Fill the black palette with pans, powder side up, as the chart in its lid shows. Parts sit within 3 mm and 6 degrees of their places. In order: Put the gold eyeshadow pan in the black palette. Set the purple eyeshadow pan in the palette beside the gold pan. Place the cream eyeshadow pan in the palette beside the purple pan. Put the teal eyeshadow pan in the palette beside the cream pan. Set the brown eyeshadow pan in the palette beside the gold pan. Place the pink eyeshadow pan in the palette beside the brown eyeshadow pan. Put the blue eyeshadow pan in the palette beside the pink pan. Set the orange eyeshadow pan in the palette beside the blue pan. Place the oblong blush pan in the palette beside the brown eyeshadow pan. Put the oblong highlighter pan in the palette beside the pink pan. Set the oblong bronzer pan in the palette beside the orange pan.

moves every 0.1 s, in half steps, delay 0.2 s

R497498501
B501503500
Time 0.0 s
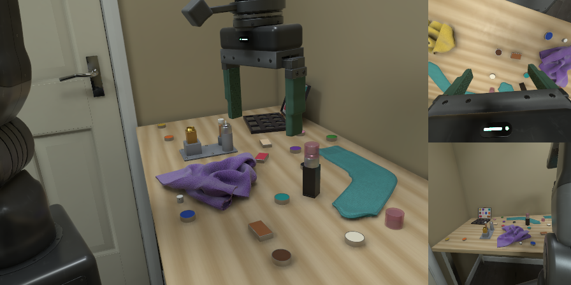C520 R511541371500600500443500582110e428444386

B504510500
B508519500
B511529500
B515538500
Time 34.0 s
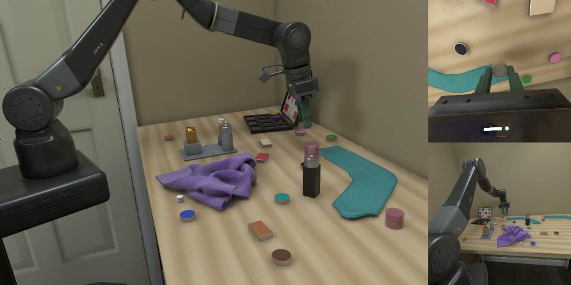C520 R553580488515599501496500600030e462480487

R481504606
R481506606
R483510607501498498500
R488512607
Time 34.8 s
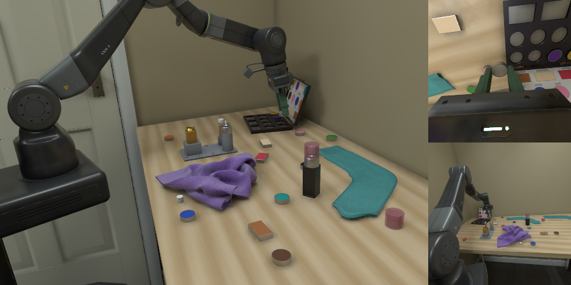C520 R547585535516599501494500600030e458484512

R501528573
R500526542
R500518518
hold
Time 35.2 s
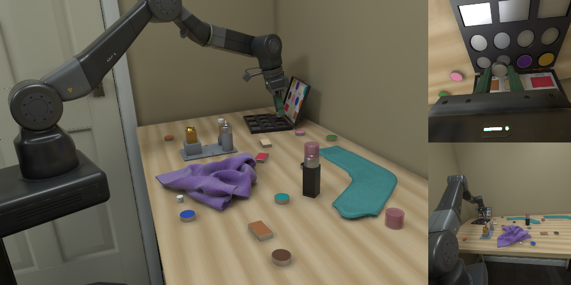C520 R548592554517599501493500600030e459495524

hold
R498498499
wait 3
R499498497
hold
hold
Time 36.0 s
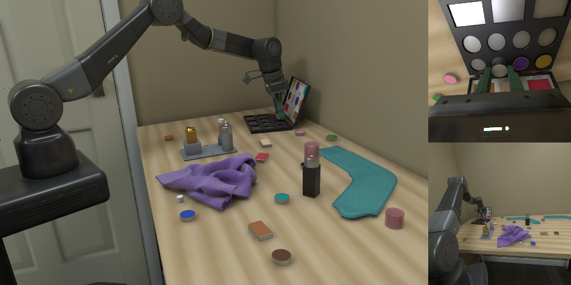C520 R548593555517599501493500600030e459496524

hold
R496506498
R496514498498500499500
R498516499
R500512500
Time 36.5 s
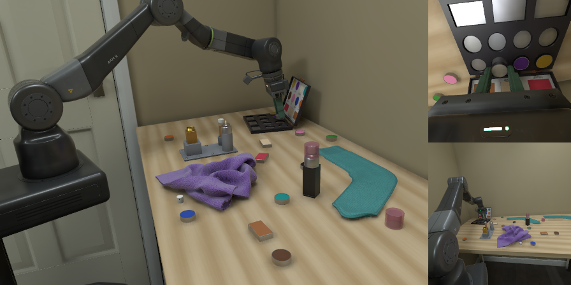C520 R548593555517599501493500600030e460496524

R498510499
R498508499
hold
hold
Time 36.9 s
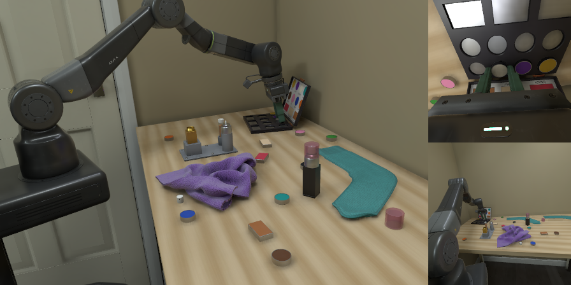C520 R548597555517599501493501600030e460498525

R498500499500500500510
R498500499500500500507
hold
hold
hold
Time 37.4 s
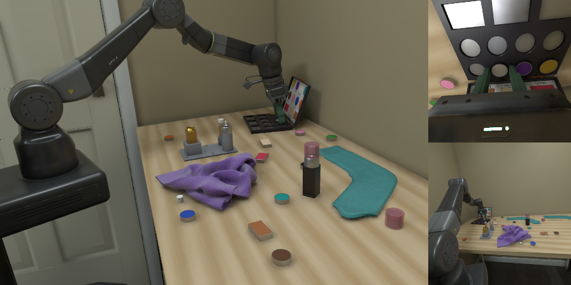C520 R548597555517599501493501600040e460498525

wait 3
R497488496
R497476492
R497466479
R494464462
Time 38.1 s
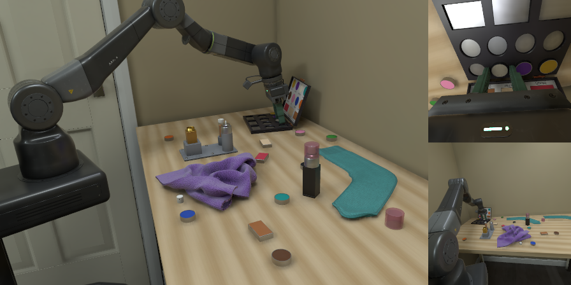C520 R548597555517599501493501600037e460498525

R487466434
R484472411502502501500
R482480397
R481486394
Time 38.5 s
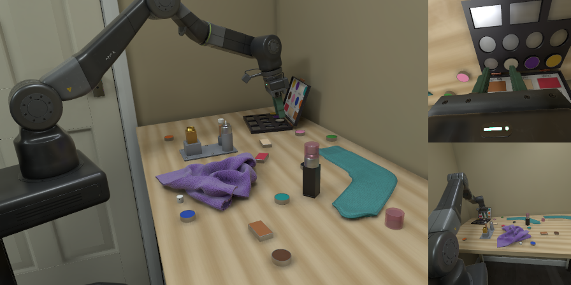C520 R546589543517598501493500600037e457487516

R481488394498502499500
R483490395
R480492396
R480494396
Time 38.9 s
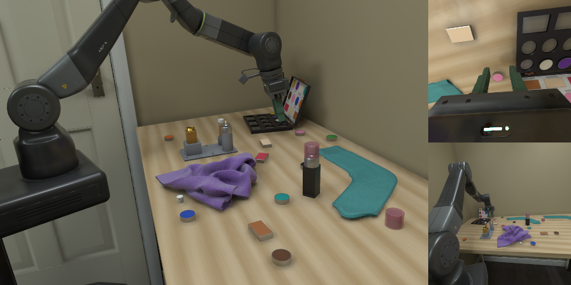C520 R543586523517598501495500600037e455479507

R480496396
R481496394
R481496394
R480496396
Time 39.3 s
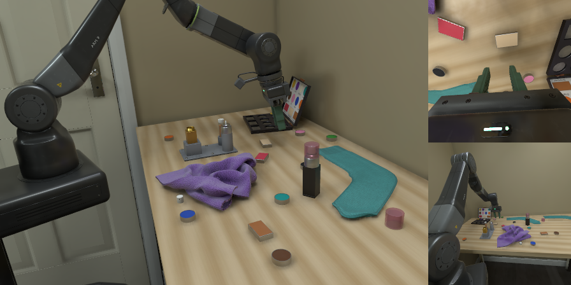C520 R538585499517598501495500600037e454473495

R480498396500498500500
R478498395
R478500395500498500500
R478500397498496499500
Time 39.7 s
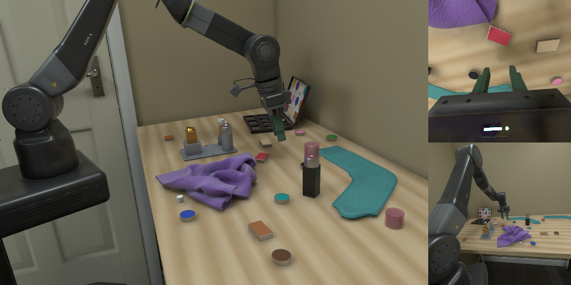C520 R534585476517598501494500600037e452469483

R478502397498492499500
R478504397499492502500
R478506395499490502500
R482506397498488499500
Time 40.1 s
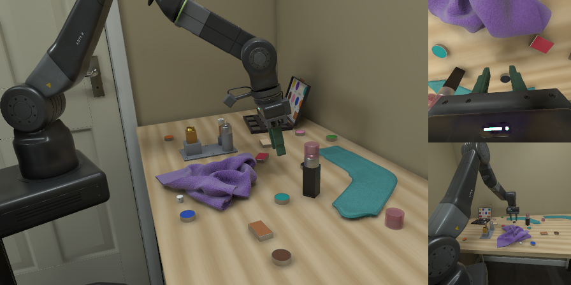C520 R529586450517598502490500599037e451468468

R484512402498486499500
R487518410500486500500
R493522439500490500500
R499520469498494499500
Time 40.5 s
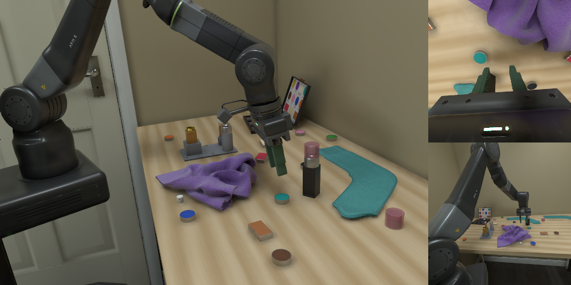C520 R526588430517599503481500598037e452470458

R498512490
hold
R497498501500500500500
hold
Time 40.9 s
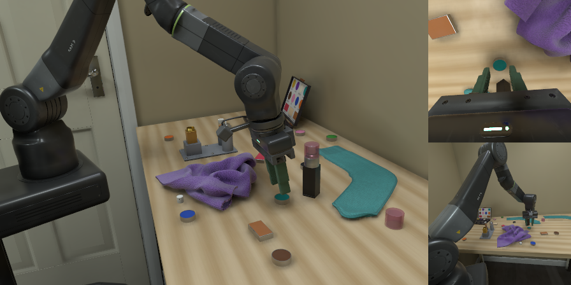C520 R525592421517599504476500597037e454473453

R500500500500500500504
R502516501
R505530504
R505528504
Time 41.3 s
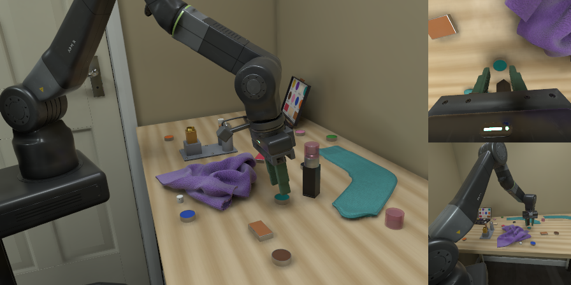C520 R525593421517599504476500597037e454473453

R504518502500500500500
R500510500
hold
hold
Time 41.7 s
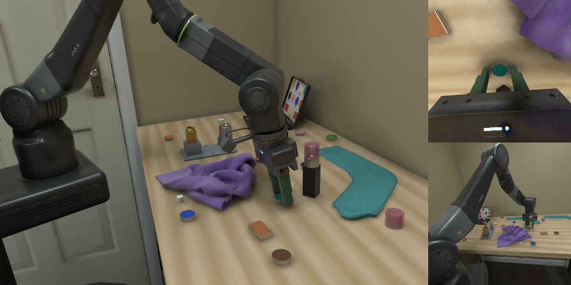C520 R526599421516599504476500597041e457477452

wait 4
R498496504
hold
R497498501
hold
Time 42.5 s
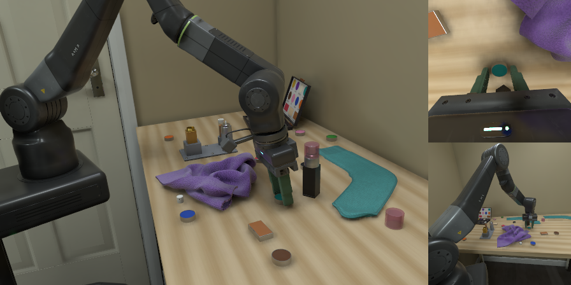C520 R526599421516599504476500597041e458477452

hold
R497498501500500500486
hold
hold
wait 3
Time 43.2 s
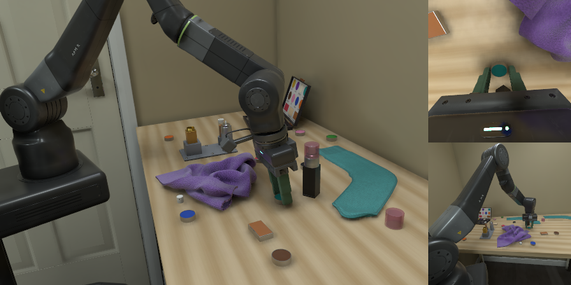C520 R526599421516599504476500597031e458477452

R497496501
R496486503500500500496
R497472507
R496460527498502499500
R496454551498506499500
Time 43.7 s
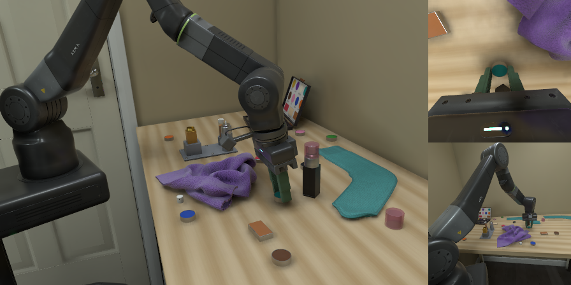C520 R526597422516599504476500597030e457476452

R502458576500508500500
R509466595500508500500
R512476603500508500500
R514480603502508501500
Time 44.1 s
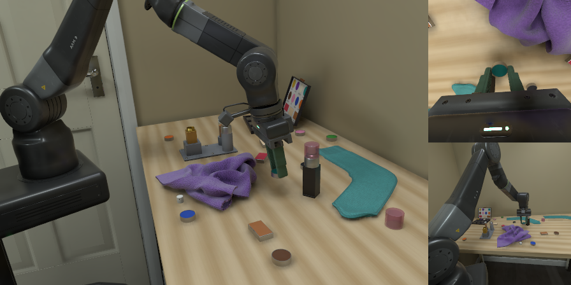C520 R527588435517599503480501598030e453470460

R515486604502506501500
R517488605501504498500
R519490606501504498500
R520492604
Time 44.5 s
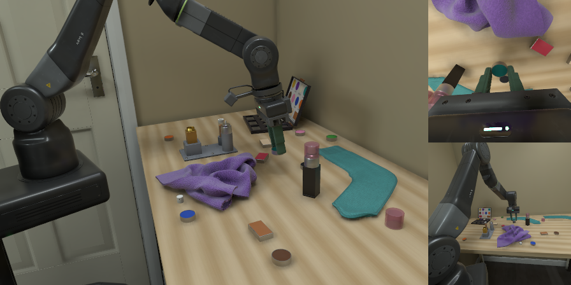C520 R531585458516599502486500599030e451468472

R520494604500502500500
R518496603500504500500
R517498605
R519498606501502498500
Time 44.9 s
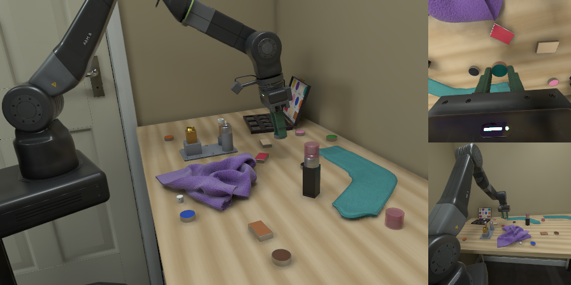C520 R536583481516599501488501599030e452469484

R518500603
R518502603502502501500
R520504604
R518506603501502498500
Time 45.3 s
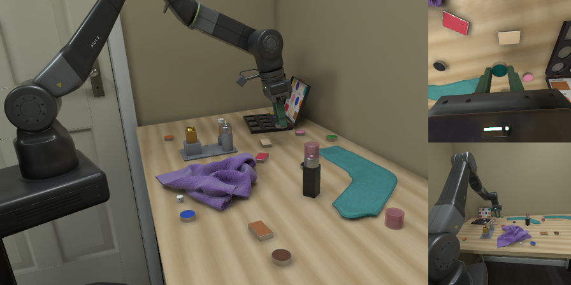C520 R541583504517599501490501599030e454473496

R518510603501502498500
R519514601501502498500
R518522594500502500500
R514526584
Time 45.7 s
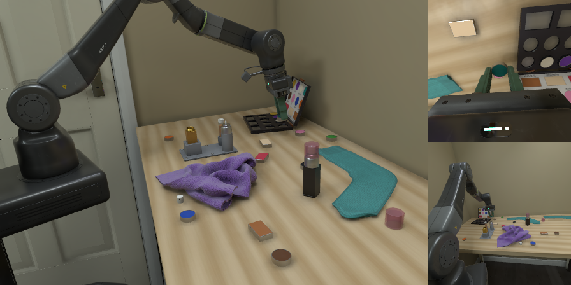C520 R546586528517599501492501600030e457481508

R510526555
R503522526
R501512507501502498500
R499502502
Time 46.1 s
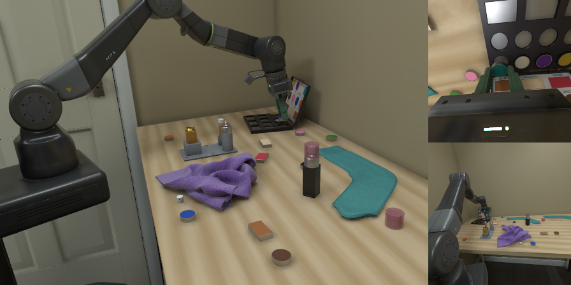C520 R549592543516599500492501600030e460492518

hold
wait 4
R497498496
hold
hold
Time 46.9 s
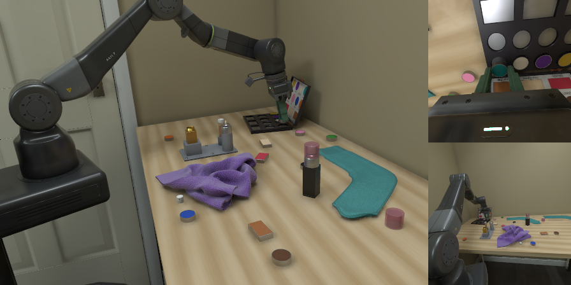C520 R549593544517599500493501600030e460493519

hold
R498506499502500501500
R498514499
R498516499
R497514501501500498500
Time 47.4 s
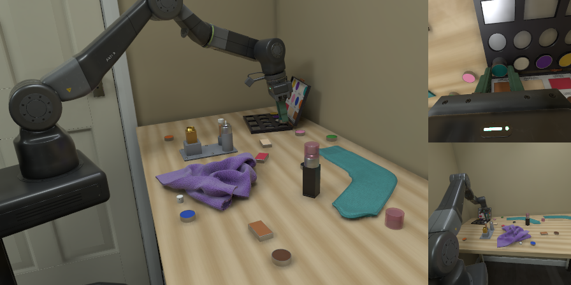C520 R549593543517599501493500600030e460493518

R498510499
R498506499
hold
hold
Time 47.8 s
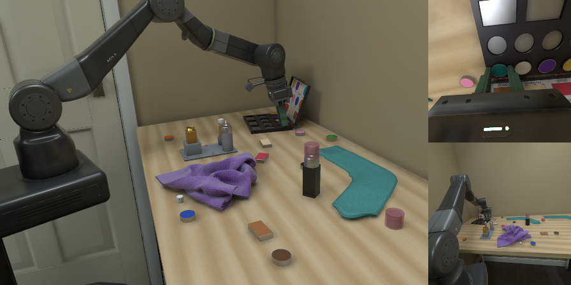C520 R549597543517599501493500600030e461494519

R500498500500500500510
R500498500500500500507
R498498499
hold
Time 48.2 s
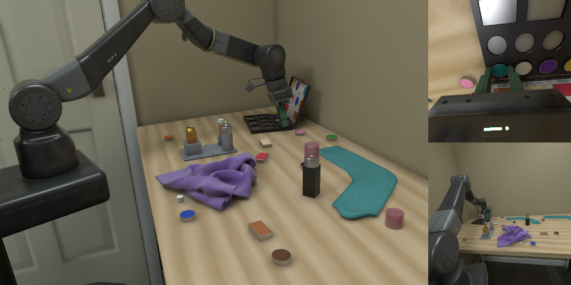C520 R549597544517599501493500600030e461494519

hold
hold
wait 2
R497488496
R497476492
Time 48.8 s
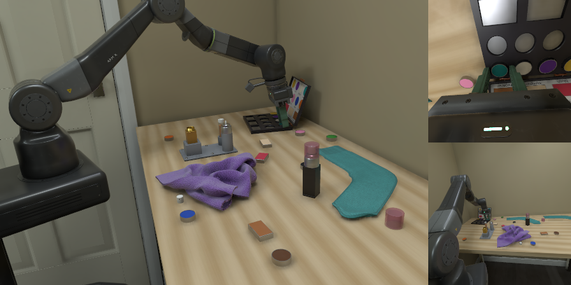C520 R549597543517599501493500600037e461494519

R493468477
R490466460499500502500
R485466433
R480470411499500502500
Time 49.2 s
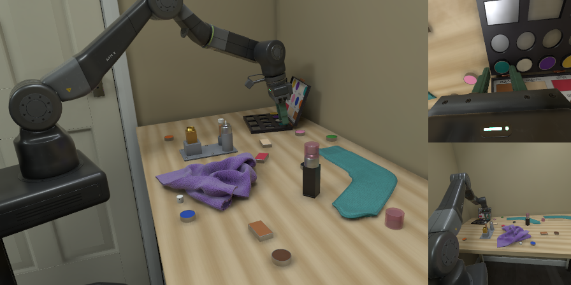C520 R548593541517599501493500600037e460491517

R477474399498500504500
R478482397500500504500
R478488397
R477488394498502504500
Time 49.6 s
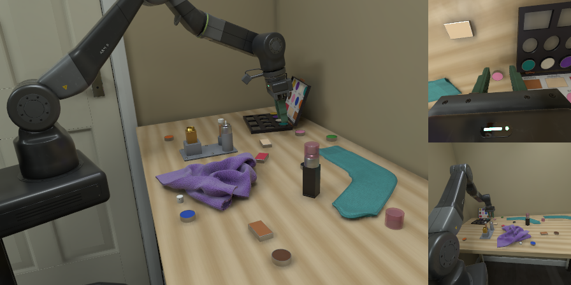C520 R544587523515599501493500600037e457481507

R477490394
R476492396498500504500
R476492396
R478494395500500504500
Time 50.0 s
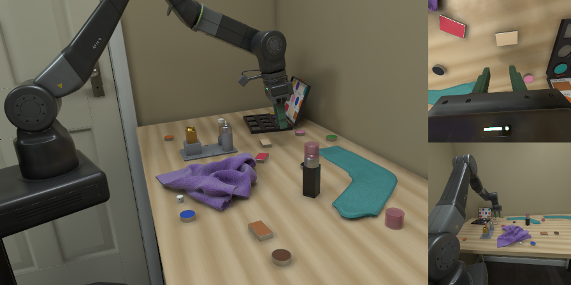C520 R540585500513599501494500600037e455474495

R478494395
R478496395498502504500
R478494397
R478496397498500504500
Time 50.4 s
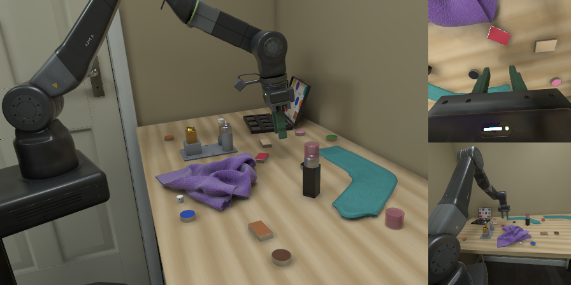C520 R535584476510599501494499600037e454471483

R478496395
R478498395499500502500
R478498395498500504500
R481498394
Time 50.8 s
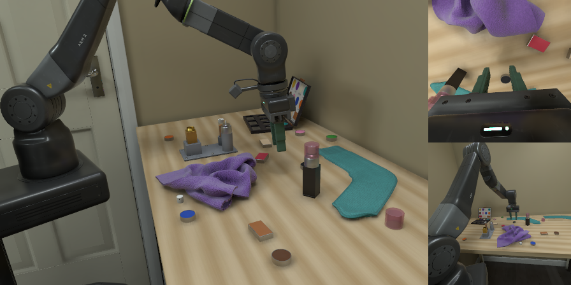C520 R529583450508600501494500600037e453469468

R481500394499500502500
R480500396499500502500
R480502396498500504500
R481504394498500504500
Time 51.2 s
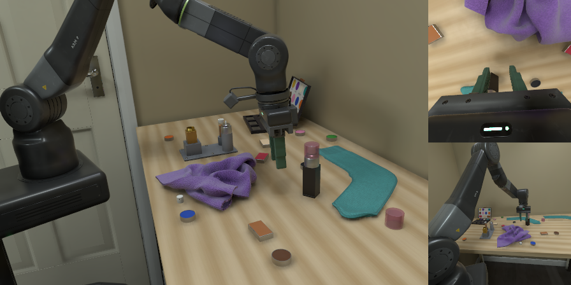C520 R526583429506600501494500600037e453471459

R483504395498500504500
R483506395
R485510396499498502500
R484512398499498502500
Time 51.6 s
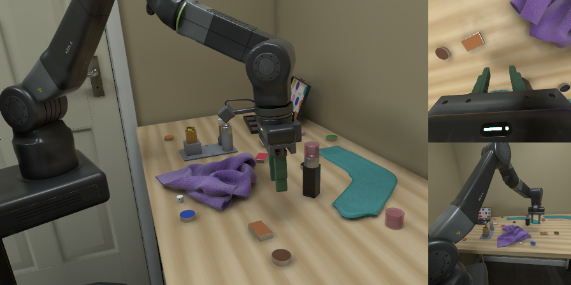C520 R522584405503600500494500600037e454475447

R485518400498500504500
R485522409
R489524438499500502500
R494520466
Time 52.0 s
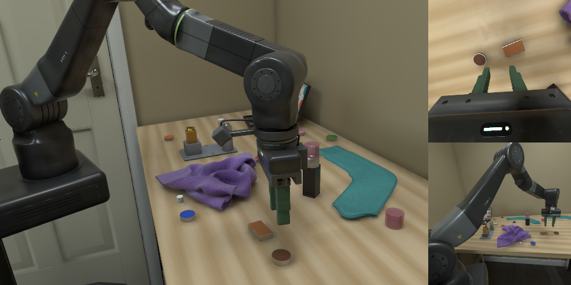C520 R518588382501600500493500600037e455483434

R497512488
hold
hold
R499498502
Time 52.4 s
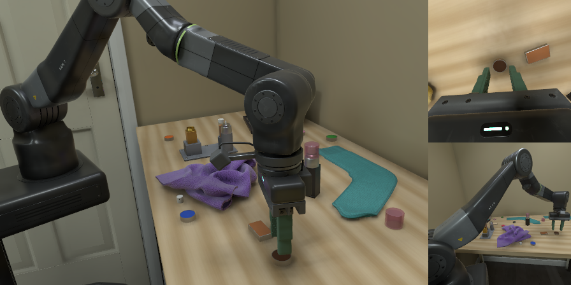C520 R517592373500600500493500600037e456489428

hold
hold
hold
R498498504
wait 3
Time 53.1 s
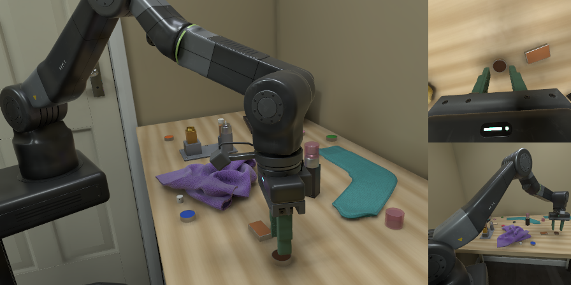C520 R517592373500600500493500600037e456488428

R500518500500500500504
R500534500
R499532502
R497520501
R497510501
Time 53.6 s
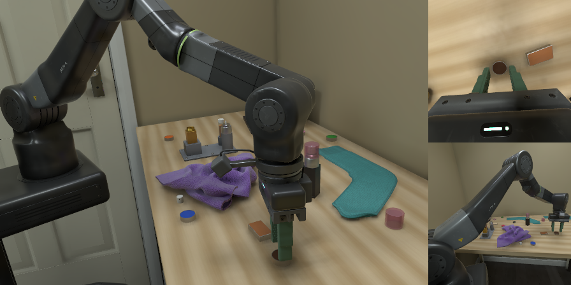C520 R517596373500600500493500600037e458491427

hold
hold
hold
hold
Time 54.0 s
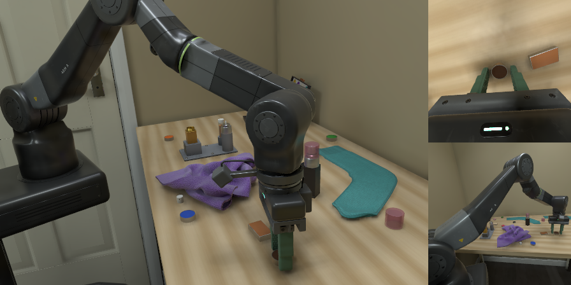C520 R517599373500600500493500600041e458492427

hold
R497498501500500500486
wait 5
R499492502500500500496
R499480506
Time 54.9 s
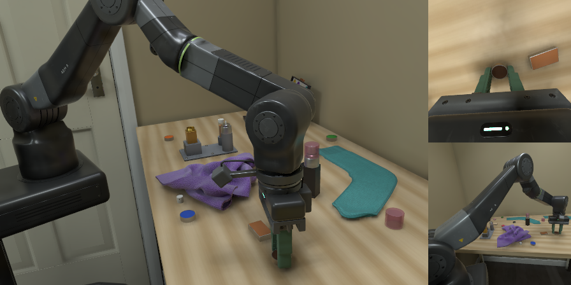C520 R517599373500600500493500600030e458492427

R501466522
R504456548
R506452573
R508456592
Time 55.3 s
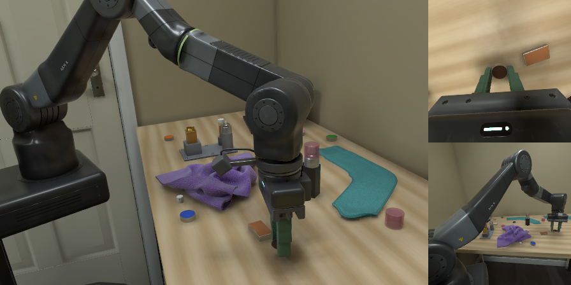C520 R517594376500600500493500600030e457489429

R509464604
R509470608
R509474608
R509478608
